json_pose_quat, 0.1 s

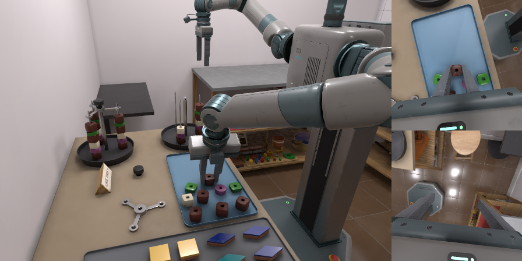R 408 -443 237, 0 0 -100, 0 -100 0, 128. L 577 239 28, -4 -32 -95, -99 11 0, 30. Base. Camera 775 837 496, -23 -87 -44, -97 25 1
{"right": {"position": [0.408, -0.443, 0.237], "rotation": [0.001, -1.000, 0.000, 0.001], "gripper": 0.128}, "left": {"position": [0.577, 0.239, 0.028], "rotation": [0.123, 0.657, -0.736, 0.109], "gripper": 0.030}, "base": [0.000, 0.000, 0.000]}

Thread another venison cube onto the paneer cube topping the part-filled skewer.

{"right": {"rotation": [0.002, -1.000, 0.000, 0.001]}, "left": {"position": [0.577, 0.239, 0.033], "gripper": 0.027}}
